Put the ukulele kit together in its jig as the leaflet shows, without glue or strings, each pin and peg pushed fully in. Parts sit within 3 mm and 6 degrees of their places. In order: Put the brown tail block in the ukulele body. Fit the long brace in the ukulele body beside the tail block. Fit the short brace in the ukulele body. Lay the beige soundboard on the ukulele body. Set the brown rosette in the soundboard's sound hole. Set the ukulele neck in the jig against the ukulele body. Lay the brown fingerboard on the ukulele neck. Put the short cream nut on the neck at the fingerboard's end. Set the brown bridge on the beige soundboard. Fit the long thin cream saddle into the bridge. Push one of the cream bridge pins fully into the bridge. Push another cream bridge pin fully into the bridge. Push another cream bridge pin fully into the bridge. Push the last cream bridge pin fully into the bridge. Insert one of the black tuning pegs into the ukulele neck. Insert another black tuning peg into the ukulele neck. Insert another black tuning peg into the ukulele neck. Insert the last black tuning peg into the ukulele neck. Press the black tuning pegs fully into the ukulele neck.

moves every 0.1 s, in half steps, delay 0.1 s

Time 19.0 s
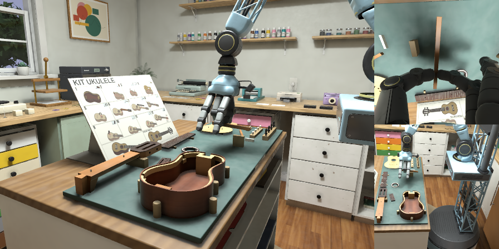C513 R530551474495600493445492417003t500484657i530601674m500511659r470604672e590385468

R437500376
R437500376497496501500
R436500378497496501500
R438500379498494499500
R438500379
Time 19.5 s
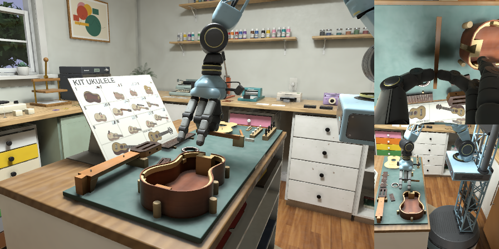C513 R515550443496600492448491415003t500484657i530599675m500511659r470601674e579387455

R436500378499496502500
R436500378499496502500
R436500378497494501500
R438500379
R438502379498496499500e478514428
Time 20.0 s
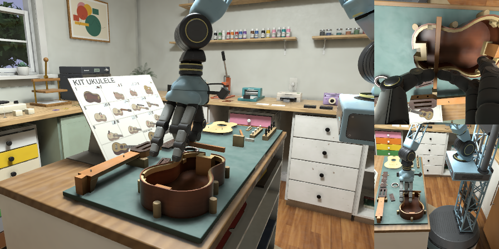C513 R500549411497600492452492413003t500484657i530599675m500511659r470601674e568392441

R442506385500496500500e478516428
R446512394499496502500e477518435
R460524428e481516452
R478536460
R489532486
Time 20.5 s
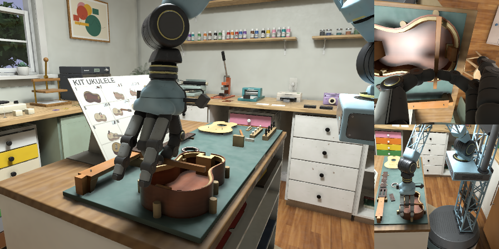C513 R487551383498600492454492412003t500484657i530599675m500511659r470601674e557400426

R495516497
hold
hold
hold
R499504502502498496500
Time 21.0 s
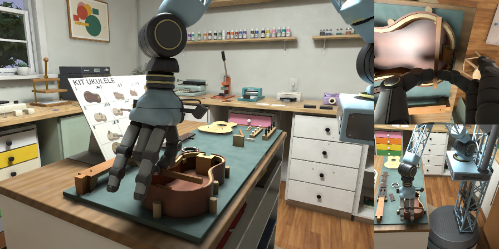C513 R486555381497600492454491412003t500484657i530599675m500511659r470601674e554403425

R499508502502498492500
R498512499502500492500
R497512501
R497506501
R494504504
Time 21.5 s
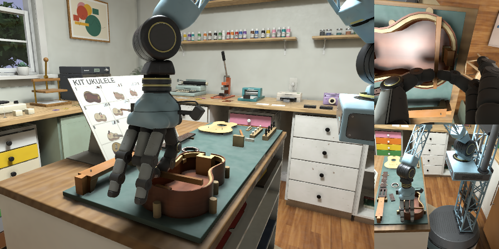C513 R486556381501600493454494411003t500484657i530599675m500511659r470601674e552405424

R494506504
R497506501501500503500
R498506499
R499504497501500503500
hold
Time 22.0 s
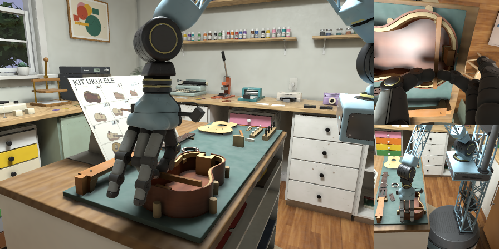C513 R486557381500600493454494411003t500484657i530599675m500511659r470601674e552405424

R496504498
R498504499
hold
R500504504
R500504504
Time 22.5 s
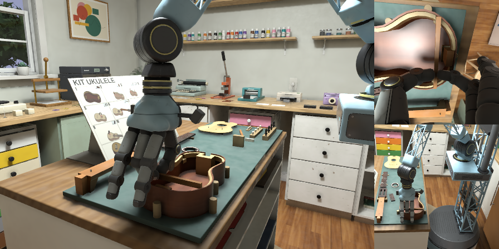C513 R486557381499600494454494411003t500484657i530599675m500511659r470601674e552405423

hold
R498504499
R496506498
hold
R497508501
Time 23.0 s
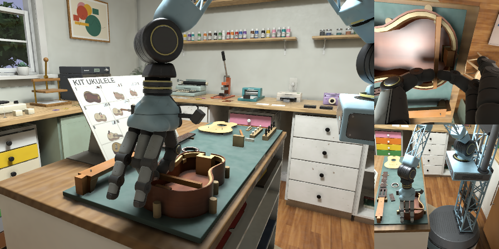C513 R486558381499600494454494411003t500484657i530599675m500511659r470601674e552405423

hold
R499508502
hold
hold
R497498501
R497490501
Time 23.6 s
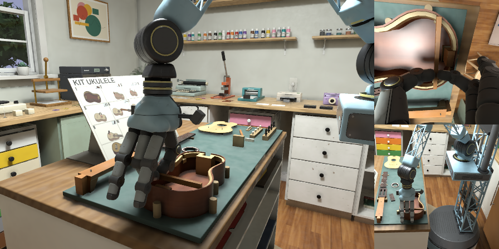C513 R486558381499600494454494411003t500484657i530599675m500511659r470601674e552405423

R497490501
hold
hold
hold
R499502502504500497500
R499502502507500490500
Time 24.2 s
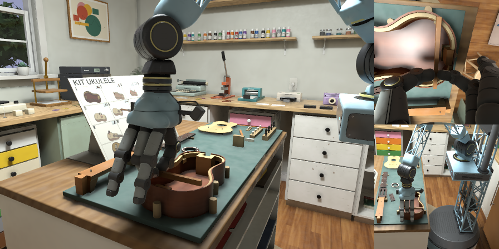C513 R486556381499600493454494411003t500484657i530599675m500511660r470601674e553404424

R500504500508500488500
R499508502505500491500
R496508503
R495506502
R495506502502500501500
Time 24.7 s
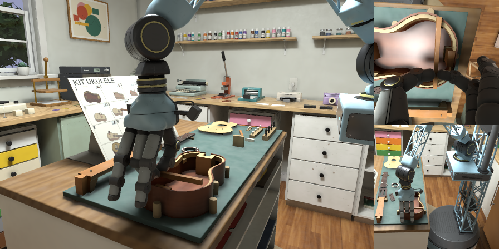C513 R486556381505600498454501411003t500484657i530599675m500511660r470601674e551406421

R497506501503500504500
hold
R498504499
R498504499
R497504496
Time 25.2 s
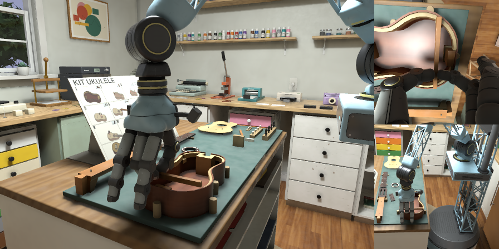C513 R486557381504600499454501411003t500484657i530599675m500511660r470601674e551406420

R498504499
R499504502501500503500
R500504504
R500504504
hold
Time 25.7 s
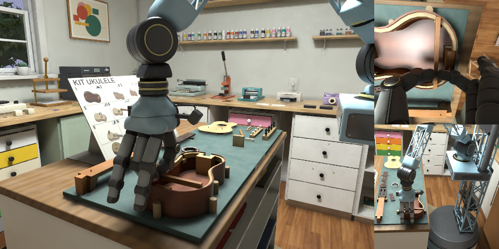C513 R486558381503600499454501411003t500484657i530599675m500511660r470601674e552406419

R496504503
R496504498
hold
R497506501
R499506502
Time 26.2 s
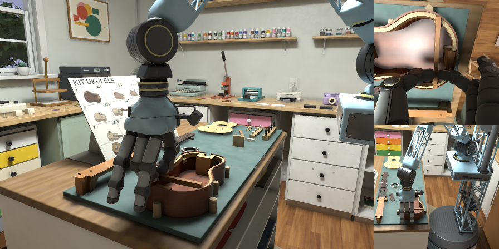C513 R486558381503600500454501411003t500484657i530599675m500511660r470601674e551406419

R499506502499500497500
hold
hold
R499502502500500500500
hold
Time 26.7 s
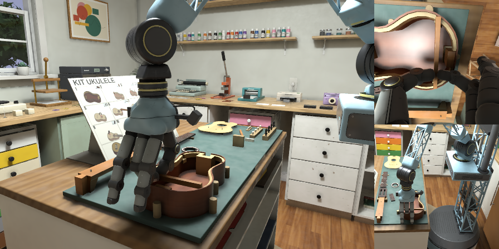C513 R486558381503600499454501411003t500484657i530599675m500511660r470601674e551407420

R497504501
hold
Rt500503499m500494497
Rt500501500m500498499
Rt500499500m500501500
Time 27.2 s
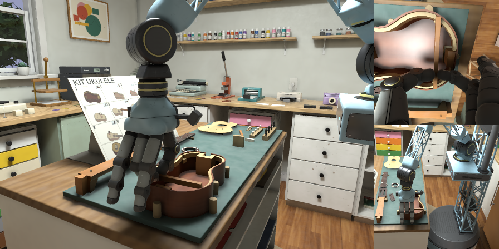C513 R486558381503600499454501411003t500484657i530599675m500511660r470601674e551407420

hold
Rm500501500
Rt500499500m500501500
Rt500497500m500502500
Rt500495500m500504500
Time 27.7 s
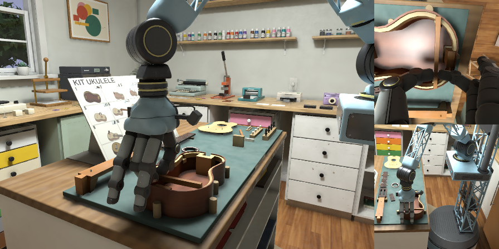C513 R486558381503600499454501411006t500483657i530599675m500512660r470601674e551407420

Rm500505500
Rt500498500m500505500
Rt500501499
Rm500503500
hold
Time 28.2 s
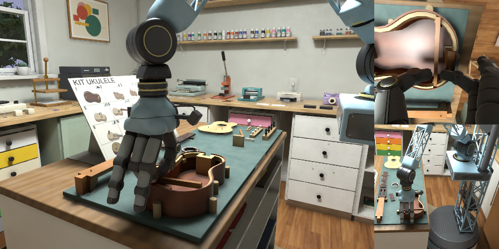C513 R486558381503600499454501411014t500480657i530599675m500517659r470601674e551407420

Rt500501500m500502501
Rm500501501
hold
Rm500500501
R499502502t500500501i500517489m500501501r500516489
R508488520500504500500i500525482m500499500r500523483
R520470544500508500500t500503499i500518487m500496498r500516488
R536468579499516502500t500500501i500514489m500500501r500512490
R550482606499524502500m500501501
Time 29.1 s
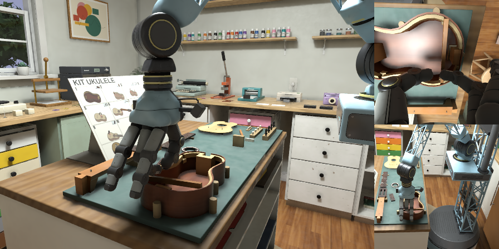C513 R489554386503600499451500413011t500481657i530619661m500516659r470619661e554403422

R558498621500528500500t500499501r500504497
R558502624498528499500r500502499
R559502622498528499500
R558502624499528502500
R560502625499528502500
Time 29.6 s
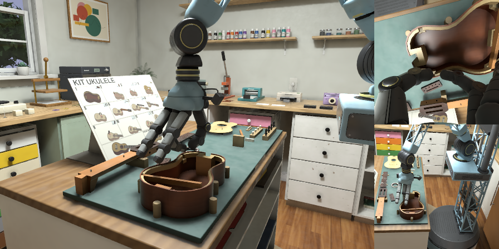C513 R503552417501600497431498428013t500481658i530625657m500517660r470625657e566393436

R560504625500528500500
R558504624500526500500
R559502622502526501500
R560502625502528501500
R558502624500528500500
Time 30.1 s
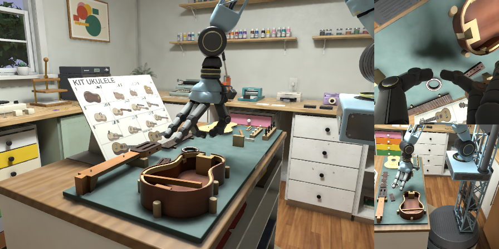C513 R519552449498600497416496446013t500481658i530625657m500517660r470625657e577387449

R558504624499528502500
R558504624501528503500
R561502623502528501500
R559502622502526501500e552484526
R559504622502528501500
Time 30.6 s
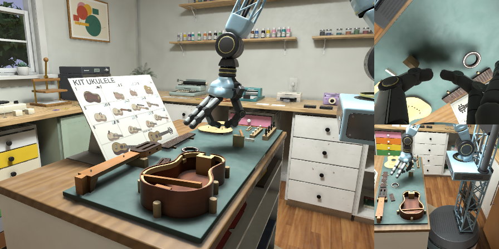C513 R534552480495600497405494469013t500481658i530625657m500517660r470625657e586385462

R559504622502528501500
R558504624502528501500
R558504624502528501500
R558508624502526501500
R559514622502526501500
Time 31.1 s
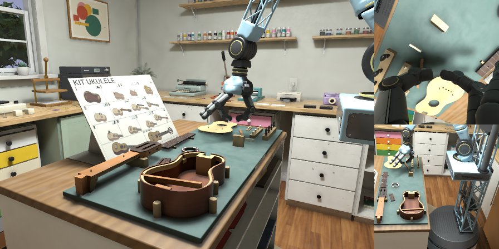C513 R549553512492600499401492493013t500481658i530625657m500517660r470625657e594385475

R550534604502524501500
R538556580502518501500
R521566547502510501500
R506560519
R499538502
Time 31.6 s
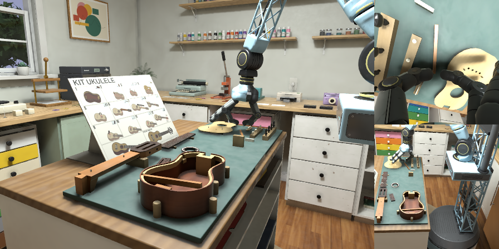C513 R559563533491600500401491509013t500481658i530625657m500517660r470625657e595392492

hold
hold
hold
R498520499
R498532499
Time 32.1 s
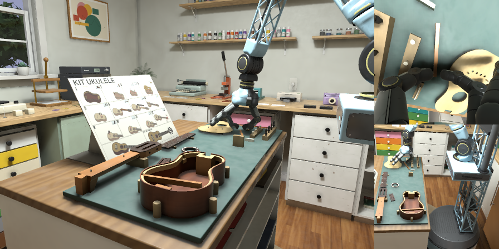C513 R559566532491600501401491509013t500481658i530625657m500517660r470625657e593395495

R500528500
hold
hold
hold
hold
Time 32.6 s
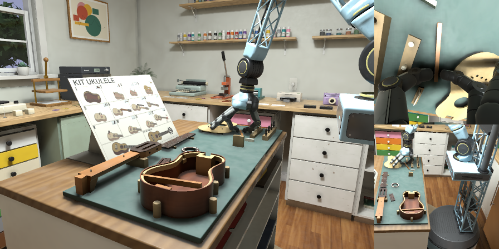C513 R559570532491600501401491509013t500481658i530625657m500517660r470625657e592397498

hold
hold
hold
Rt500504500m500497500
Rt500505500m500495500
Rt500505500
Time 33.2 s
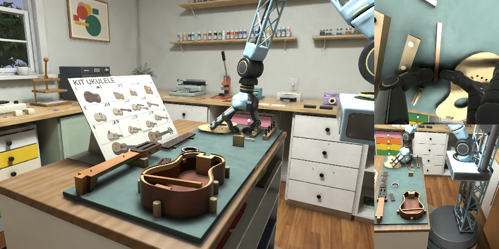C513 R559570532491600501401491509011t500482658i530625657m500516660r470625657e592397498

Rt500504500m500495500
Rt500504500m500495500
Rt500500499i500499501m500498499
Rt500501498i500495504m500496497r500498502
Rt500503497i500493506m500493495r500493506
R497490501500502500500i500493506r500491507
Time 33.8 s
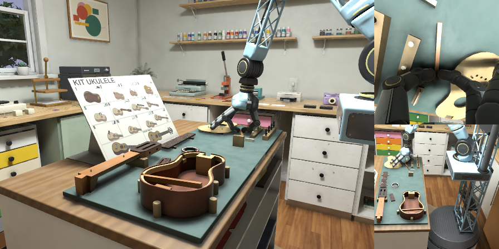C513 R559570532491600501401491509004t500485658i530624658m500512660r470624657e592397498

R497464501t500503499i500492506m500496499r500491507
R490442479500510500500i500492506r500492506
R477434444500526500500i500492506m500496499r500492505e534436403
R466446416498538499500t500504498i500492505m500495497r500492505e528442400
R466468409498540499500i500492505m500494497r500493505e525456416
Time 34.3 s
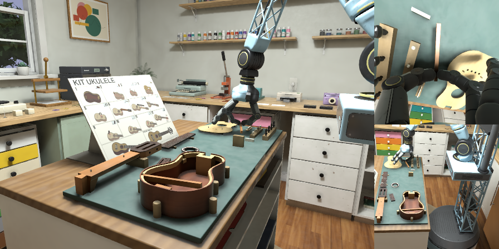C513 R557560527491600502402490517001t500486657i530612667m500510659r470612667e595390487

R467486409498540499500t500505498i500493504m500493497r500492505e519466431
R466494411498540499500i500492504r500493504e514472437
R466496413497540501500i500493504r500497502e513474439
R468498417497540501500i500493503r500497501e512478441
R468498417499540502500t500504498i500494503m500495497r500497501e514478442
